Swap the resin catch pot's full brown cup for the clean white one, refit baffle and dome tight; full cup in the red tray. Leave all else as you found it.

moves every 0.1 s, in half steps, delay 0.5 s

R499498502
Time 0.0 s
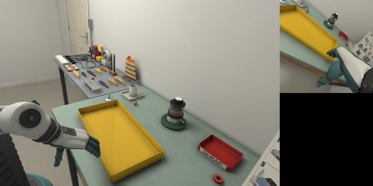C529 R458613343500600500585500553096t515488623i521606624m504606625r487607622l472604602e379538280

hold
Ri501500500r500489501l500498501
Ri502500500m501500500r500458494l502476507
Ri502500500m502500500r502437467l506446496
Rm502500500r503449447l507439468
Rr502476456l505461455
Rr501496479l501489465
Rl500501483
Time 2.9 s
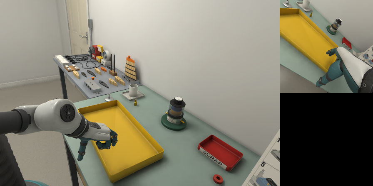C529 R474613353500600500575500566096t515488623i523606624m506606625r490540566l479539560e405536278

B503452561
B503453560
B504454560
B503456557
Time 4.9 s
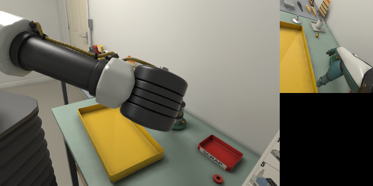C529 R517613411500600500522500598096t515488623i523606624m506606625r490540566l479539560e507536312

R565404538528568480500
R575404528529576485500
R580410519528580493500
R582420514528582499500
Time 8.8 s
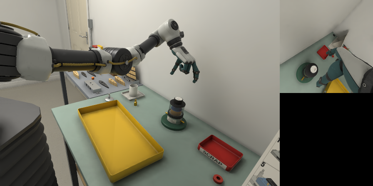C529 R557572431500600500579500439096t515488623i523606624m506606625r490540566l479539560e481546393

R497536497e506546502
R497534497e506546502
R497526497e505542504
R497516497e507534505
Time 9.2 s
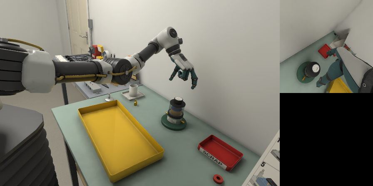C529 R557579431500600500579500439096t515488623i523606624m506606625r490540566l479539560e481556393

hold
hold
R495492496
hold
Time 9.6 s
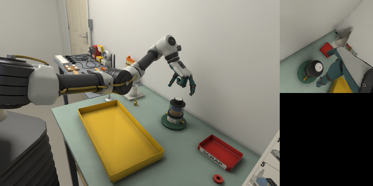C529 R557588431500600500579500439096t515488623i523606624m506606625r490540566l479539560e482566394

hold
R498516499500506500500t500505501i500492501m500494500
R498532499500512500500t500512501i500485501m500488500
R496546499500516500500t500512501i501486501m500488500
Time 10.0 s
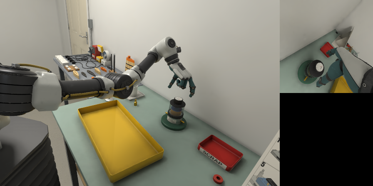C529 R557589431500600500579500439096t515488623i523606624m506606625r490540566l479539560e483571394

R497550497500518500500t500513500i501489500m500488500
R499548497500518500500t500512500i500489500m500488500
R499536497501514498500t500513500i500489500m500488500
R497518497t500512500i500495500m500488500
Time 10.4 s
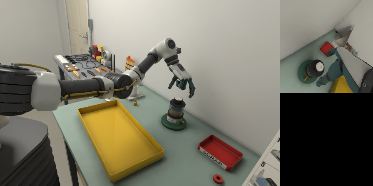C529 R557591430500600500577500437096t515491624i523600625m506603625r490540566l479539560e482571394

R495504496500502500500t500504500i500495500m500495500
Rt500503500m500496500
Ri500498500
Rt500511499i500495499m500494499r500500498l500500498
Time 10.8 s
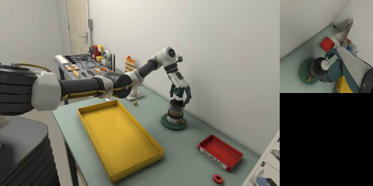C529 R557602431500600500569500427063t515507624i524584626m506587625r490540566l479539560e482571395

Rt500504500i500494500m500495500r500501500l500500499
Rt500504500m500495500r500501500
Ri500499500m500499500r500500501l500500501
Rt501514498i499495499m500495499r500500498l500500499
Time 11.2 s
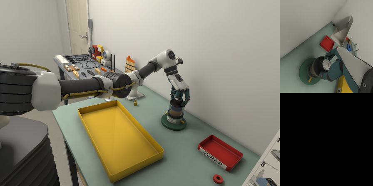C529 R557604430500600500567500426048t515515624i524578626m506578625r490540566l479539560e481571395

Rt502525494i499490498m500490497r500500497l501500497
Rt502529492i499487497m500488496
Rt502527492m500488496r500500497l501501497
R497496497t502528491i498484496m500485495r500500497
R497496497500496500500l500500498
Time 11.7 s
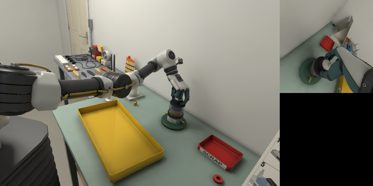C529 R557604430500600500567500426041t515518624i524574626m506574625r490541566l479539559e481571395

R497496497500478500500r500500497l500500498
R497496497500456500500
R499496497503436499500m500487496r500501497l500501498
R498496499503424499500t497529492l500501498
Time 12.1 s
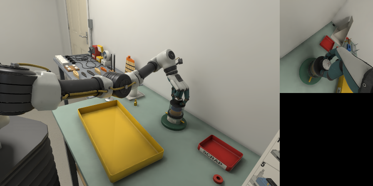C529 R557604431500600500567500426037t515521624i524574625m506573625r490540563l479539556e481571395

R499496502500414500500
R499496502500404500500t495529491r499501498l500501499
R498496499500396500500
R496496499501396498500
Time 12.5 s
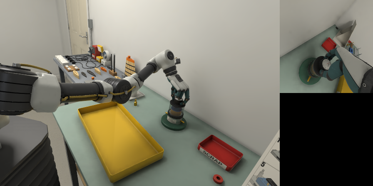C529 R557604430500600499578500437037t519521624i523574625m506572625r490540559l479540553e482578392

R497496497500398500500
R497496497502396501500t503529491i499486497r500501499
R496496499502398501500
R496496499502402501500
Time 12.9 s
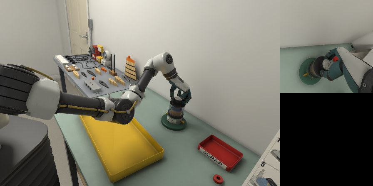C529 R557604430500600500600500492037t515521624i524573625m506572625r490541557l478541552e487592377

R496496499501406503500
R496496499499412502500
R498496499500414500500t505528492m500485495
R498496499502422501500
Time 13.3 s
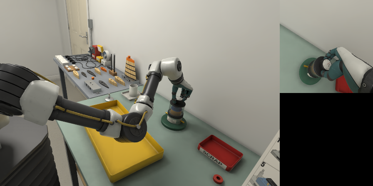C529 R557604431500600499578500563037t513521624i524573625m506573625r490542556l478542551e499591355

R496496499502432501500t504526493i498487497m500487496
R494496498501456498500t500512498i499494499m500494499
R494496500501484498500t498500500i500501500m500501500
R494496498t499498500i500503500m500503500
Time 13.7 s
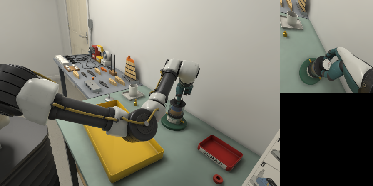C529 R557603430500600499520501598037t513521624i525573625m506573625r490543556l478542551e504582351

R495496496500504500500t499497499i500505500m500505500
R497498497498520499500t500495499i500506500m500507500r500498502l500499502
R497498497498544499500t501496500i499503500m500503500r500498506l500499503
R498496495500562500500t501498500r500499505l501497504
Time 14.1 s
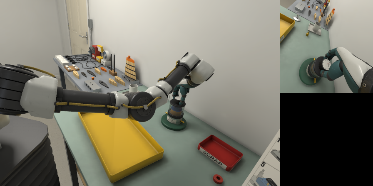C529 R558603431500600500474500596038t515520624i525573625m507573625r490543556l478542551e503574365

R498496495500576500500r500500503l501499505
R496496499500582500500t501501500r500500502
R494496500503588499500r500500502l500500503
R496496501503590499500r500500502
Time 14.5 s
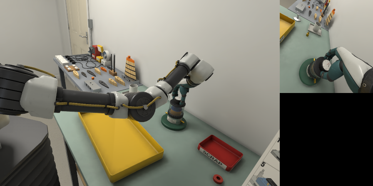C529 R557603431500600500478500598047t513516624i525578625m507578625r490542556l478541551e503575363

R496496501500594500500r500500502l500500502
R497496501499600502500r500500502
R497498501500600500500r500500502
R496498499500602500500
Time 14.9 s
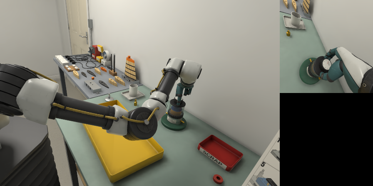C529 R557603430500600499529501596050t514514624i524579625m507579625r490541562l479539557e504583350

R496496499499602502500
R496496499497600501500
R494496498497594501500
R494498498497588501500
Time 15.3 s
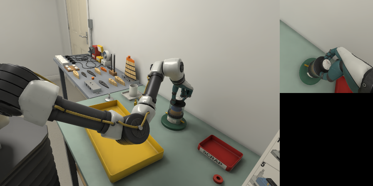C529 R557603430500600500583500556049t515514624i524579625m507579625r490541564l478539559e498592356

R496496499497578501500
R496496499498566499500t500504500i500497500m500497500
R494496498500544500500t500505500i500495500m500495500
R494496498500524500500
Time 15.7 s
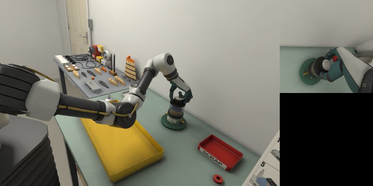C529 R558603430500600501599500486049t515514624i524579625m507579625r490541565l478539560e487591378

Rt500504500i500495500m500495500
Rt500504500i500501500m500501500
Rt501507499i499497499m499496499
Rt502517496i499492498m499492497r500500498l501500498
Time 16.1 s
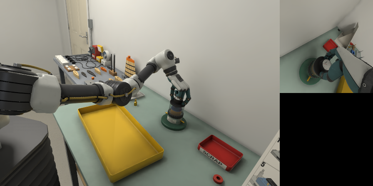C529 R557603431500600500575500434048t515515624i524578625m507578625r490541565l478539560e482576393

R497496497500482500500t502526493i499485497m499485496r500500497
R497496497500460500500t502526493m500486496l501500497
R497496497501440498500t502526493i499485497m500485496r500500497
R497496497500428500500i498485497r500500497l501500498
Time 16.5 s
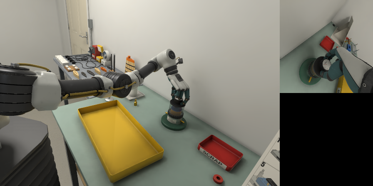C529 R557603431500600500568500426041t515519624i524574625m507575625r490541565l478539560e481571395

R497496497500418500500t502527492i498486497l500500498
R497496497500408500500t501527492r500500497l500500498
R496496499500402500500
R498496499502398501500r500501497l500501498
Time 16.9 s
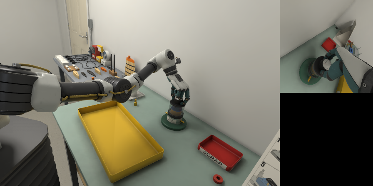C529 R557603431500600500577500436037t515521624i524574625m506574625r490541563l479539557e482577392

R498496499502398501500
R496496499502398501500
R496496499500398500500r500501499l500501498
R496496499502400501500
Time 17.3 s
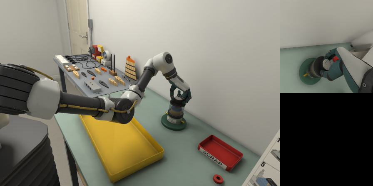C529 R557603430500600500599500490037t516521624i524573625m506573625r490540560l479540555e487592377

R496496499501404503500
R496496499501410503500r499501499l500501499
R498496499501414503500
R498496499502420501500
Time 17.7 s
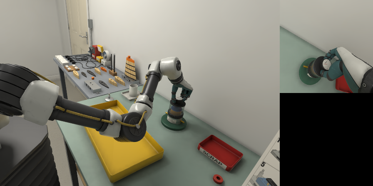C529 R557603430500600499580500560037t516521624i524573625m506573625r490541557l478540553e498591356

R496496499500430500500
R496496499500450500500
R494496500500474500500
hold
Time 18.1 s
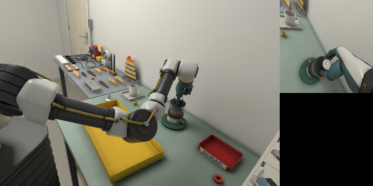C529 R557603430500600499523501597037t515521624i524573625m506573625r490542556l478542551e504582350

hold
R494496498500504500500t500521495i499490498m500490497
R494496498500508500500t500507499i500497499m500497499
Rt500499500i500501500m500501500
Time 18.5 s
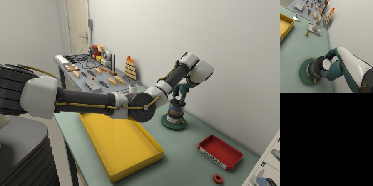C529 R558603430500600500474500597037t515521624i524573625m506573625r490543556l478542551e502573365

R497496497500508500500t501497500i500504500m500503500
R497496497500526500500t501496500i500505500m500505500
R497498497501548498500t501496500i500506500m500506500r500500503l501498503
R498496495501568498500i500503500m500504500r500499504l501497505
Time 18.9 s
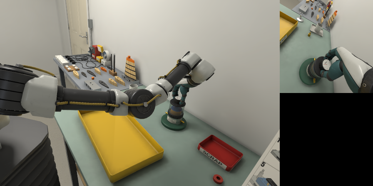C529 R557603431500600500471500596037t515520624i524572625m506572625r490543556l478542551e502573366

R497496497500578500500t500499500r500498507l500499503
R496498499500586500500r500499504l500499505
R496498501502590501500t500501500r500501503
R496496501502594501500r500500502l501499504
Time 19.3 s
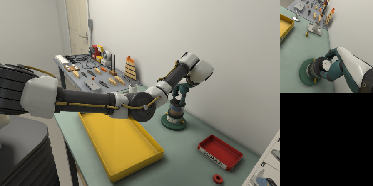C529 R557603431500600500481500598045t515516624i524576625m506576625r490543556l478542551e503576362

R498496499500596500500m501499500r500500502l501500502
R497498501500598500500
R496498501500598500500r500500501
R496496499499600502500r500499501
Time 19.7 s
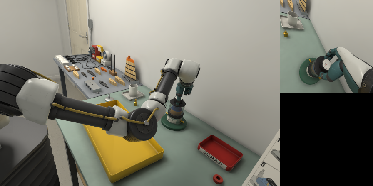C529 R557603430500600499535500594050t515514624i524579625m506579625r490541562l478540555e504583349

R496496499499600502500m499500500
R496498499497596501500r500499501
R494498498497590501500
R494496498497584501500
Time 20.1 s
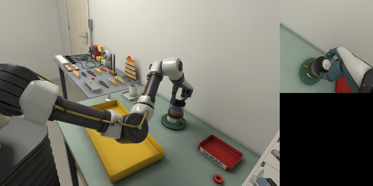C529 R557603430500600501586499550049t515515624i524579625m507579625r490541564l479539559e497592358

R494496498498572499500
R496496499498554499500t500505500i500495500m500495500
R496496499500532500500
R496496499500514500500t500505500i500495500m500495500
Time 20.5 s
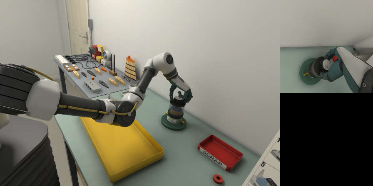C529 R558603431500600501598500481049t515515624i524579625m506579625r490540566l479539559e486590379

Rt500504500i500501500m501500500
Ri500499500m500498500
Rt501514497i499493499m500493498r500500498l500500499
R497496497500488500500t502524494i498487498m499487496r500500497l501500497
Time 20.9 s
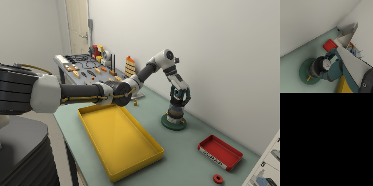C529 R557603431500600500576500435047t515516624i524578625m506578625r490540566l479539559e482577393

R497496497500466500500t503527492i498486497m500485495
R497496497502442501500t502527492i498485497m500484495r500500497l501501497
R497496497502424501500i499485497r500500497
R497496497500414500500l500500498
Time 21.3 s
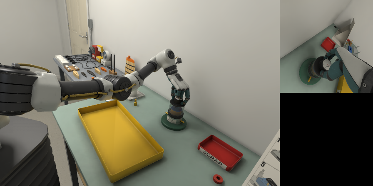C529 R557603431500600500571500430041t515519624i524576625m506576625r490540566l479539559e481573394

R497496497500406500500r500500497l500500498
R498496499500402500500
R498496499500400500500m500486496r500501497l500501498
R498496499500398500500
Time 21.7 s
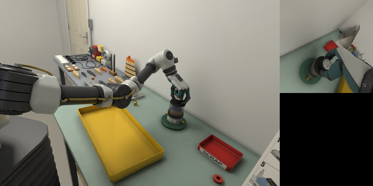C529 R557603431500600500586500448037t516521624i524574625m506574625r490540563l479540556e483582389

R496496499502396501500
R496496499502400501500t501528492r500501499l500501498
R496496499502404501500
R498496499501410503500
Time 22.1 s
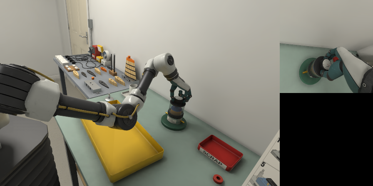C529 R557603430500600500599500513037t516521624i524573625m506573625r490540559l479540554e490593371

R498496499501412503500m500485495r500501499
R498496499502416501500
R498496499500422500500
R498496499500432500500
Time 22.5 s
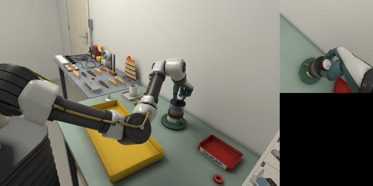C529 R557603430501600499564500577037t515521624i524573625m506574625r490541557l478541552e501588351

R496496501500446500500t501519495i498491498m500490497r500501500
Rt500505500i500498500m500498500r500501500
R494496500501496498500t499499500i500502500m500502500r500499500
Rt499498500i500504500m500504500r500499500
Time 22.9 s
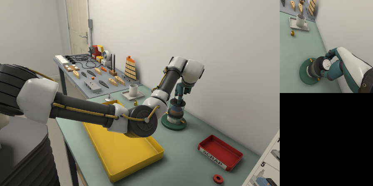C529 R557603430500600500506500600037t514521624i524573625m506573625r490542556l478542551e504580354

R497498497500510500500t500495499i500507500m500507500r500499501l500500501
R497498497500532500500i500504500m500505500r500500503l500499503
R498498495500554500500m500502500r500499504l501497504
R496496494500570500500t500500501i499500500r500499507l500499504
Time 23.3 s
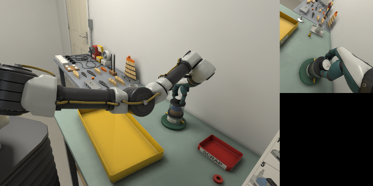C529 R557603431499600500469500595039t515519624i524573625m506573625r490543556l478542551e502571368

R497496497500578500500l500499502
R496498499500584500500t500501500r500499504l500500502
R496498501500588500500
R496498501500590500500r500500502l501500502
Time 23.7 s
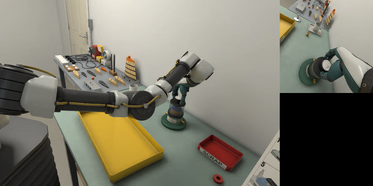C529 R557603431500600500479500598050t515514624i524579625m506579625r490542557l478541552e503575363

R496498499500596500500
R498498499500600500500l500500502
R498496499500598500500l500500502
R496496499499600502500
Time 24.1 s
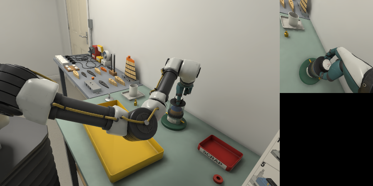C529 R557603430500600500533500594050t515514625i524579625m506579625r490540564l478539556e504583349

R496498499497600501500
R496498499497598501500
R494498500497596501500
R494498498498586499500
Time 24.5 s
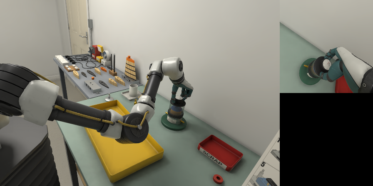C529 R557603430500600501585500552050t515514624i524579625m506579625r491540566l479539558e497592358

R494498498498574499500
R496496499500554500500t500505500i500495500m500495500
R494496498499530502500
R495496496500512500500t500505500i500495500m500495500
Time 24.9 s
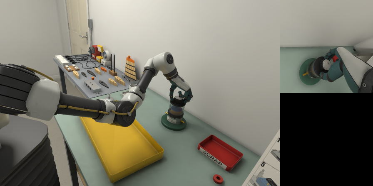C529 R558603431500600501598500482050t515514624i524579625m506579625r490540566l479539559e486590379

Rt500504500i500501500m500501500
Ri500501500m500501500
Rt501508499i499495499m500495499r500500499
Rt501518496i499488498m499489497r500500497l500500497
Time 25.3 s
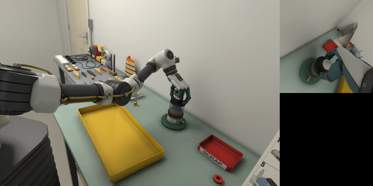C529 R557603431500600500576500435048t515515624i524578625m506578625r490540566l479539559e482576393

Rt502526493i498484497m499485496l501500497
Rr500500497
Rt502527493i499484497m500486496r500500497l501501498
Rt502527492l500500498
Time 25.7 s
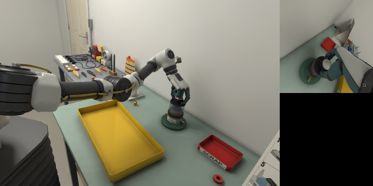C529 R557603431500600500572500431042t515520624i524576625m507576625r490540566l479539559e481574394

R496496499500488500500r499500497l500500498
R498496499500464500500r499500497l500500498
R498496499500440500500
R499496497500424500500t503527492r500501497l500501498
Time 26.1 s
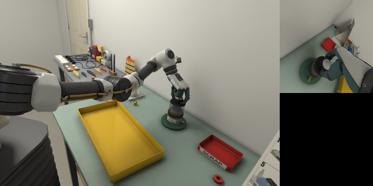C529 R557603431500600500572500431037t515521624i523574625m506573625r491540563l479539556e481574394

R499496497500414500500
R498498499500406500500
R498498499500402500500r500501499l500501499
R498496499500400500500
